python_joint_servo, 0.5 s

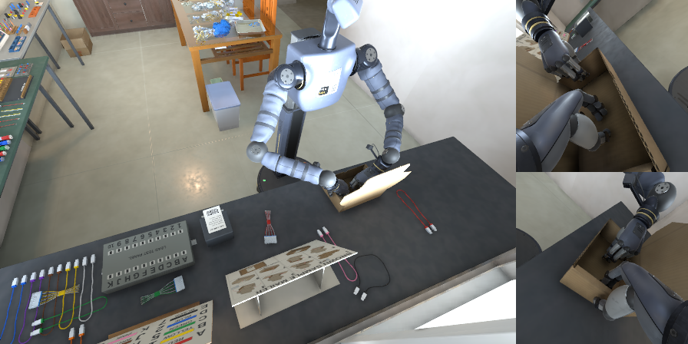R joints 43 41 -61 94 83 -60 -52, 479 -122 44, 4 -1 -100, 5 100 -1, 4, tips 17 35 122, 22 54 122, 6 54 121, -10 43 54, -22 41 51. L joints 42 28 -62 87 75 -60 -46, 477 34 17, 2 -1 -100, -4 100 -1, 24, tips 13 -28 123, 23 -69 125, 6 -64 124, -10 -40 62, -21 -39 56. Torso joints 728. Base. Camera 848 -732 1012, -54 28 -80, 44 90 2
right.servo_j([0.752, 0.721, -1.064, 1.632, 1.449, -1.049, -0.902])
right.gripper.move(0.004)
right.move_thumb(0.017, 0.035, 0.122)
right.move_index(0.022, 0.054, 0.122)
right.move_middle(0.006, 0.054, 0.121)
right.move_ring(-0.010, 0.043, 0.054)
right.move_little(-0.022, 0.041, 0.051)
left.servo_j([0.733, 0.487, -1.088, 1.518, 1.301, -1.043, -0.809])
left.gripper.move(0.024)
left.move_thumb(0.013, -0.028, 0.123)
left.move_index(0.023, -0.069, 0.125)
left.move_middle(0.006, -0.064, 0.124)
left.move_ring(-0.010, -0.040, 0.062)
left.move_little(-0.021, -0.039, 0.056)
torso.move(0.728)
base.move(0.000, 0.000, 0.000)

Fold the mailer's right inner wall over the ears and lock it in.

right.servo_j([0.743, 0.691, -1.082, 1.560, 1.457, -1.053, -0.927])
right.gripper.move(0.000)
right.move_thumb(0.018, 0.051, 0.117)
right.move_index(0.022, 0.052, 0.121)
right.move_middle(0.006, 0.054, 0.122)
right.move_ring(-0.010, 0.043, 0.056)
left.servo_j([0.723, 0.476, -1.094, 1.475, 1.314, -1.038, -0.843])
left.gripper.move(0.014)
left.move_thumb(0.016, -0.035, 0.122)
left.move_index(0.023, -0.064, 0.124)
left.move_ring(-0.010, -0.041, 0.057)
left.move_little(-0.021, -0.041, 0.053)
torso.move(0.725)
